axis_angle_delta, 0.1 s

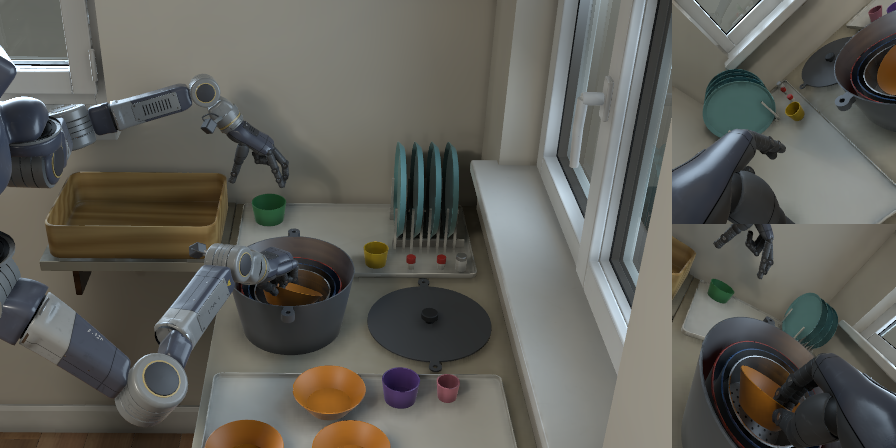R 531 155 127, 16 25 -96, 55 78 30, 0, tips 15 43 123, 23 52 126, 7 53 125, -10 43 56, -22 42 51. L 503 501 191, -1 0 -100, -99 17 1, 96, tips 15 10 124, 24 -104 125, 6 -104 125, -10 -40 66, -22 -39 59. Base. Camera 503 -1396 1206, 8 85 -51, 100 -9 1

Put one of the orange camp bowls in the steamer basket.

right position: 0.0 0.0 -1.8; rotation: -0.77 0.64 0.00 1.6; thumb: 0.6 4.1 -2.8; index: -0.7 -2.6 -1.4; middle: -0.3 -2.5 -1.7; ring: 0.1 0.0 0.0; little: 0.0 0.0 0.0
left position: 0.0 0.0 0.0; thumb: 0.0 0.0 0.0; index: 0.0 0.0 0.0; middle: 0.0 0.0 0.0; ring: 0.0 0.0 0.0; little: 0.0 0.0 -0.1
base: 0.0 0.0 0.0
